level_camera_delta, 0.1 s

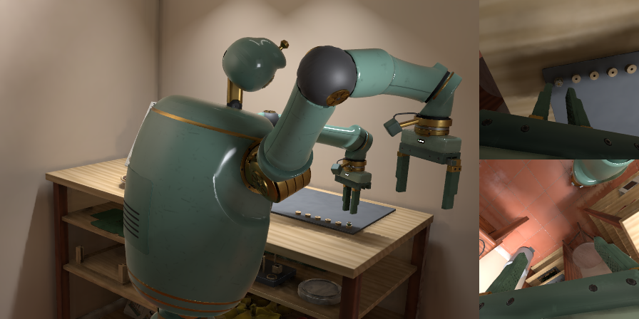R 373 287 1037, 0 100 0, -47 0 88, 110. L 355 494 1585, -1 100 0, -48 0 88, 24. Base. Camera 565, 1 22 98, 100 -5 0

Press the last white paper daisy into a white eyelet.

R500500500 L500501500500499500500 B500500500
